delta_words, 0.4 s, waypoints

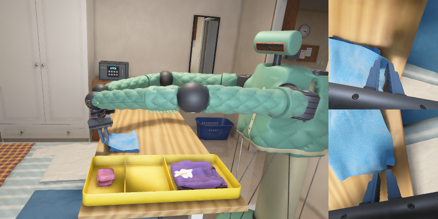R -299 482 1258, 23 97 4, -96 23 -12, 14. L -265 480 1044, 23 97 3, -96 23 -12, 14. Base. Camera 546, 2 28 96, 100 -7 0

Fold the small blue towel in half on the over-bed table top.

R right 15 up 19 away 3 tipnear 2 tipleft 13 L right 13 up 20 away 2 tipnear 2 tipleft 13 B500500500
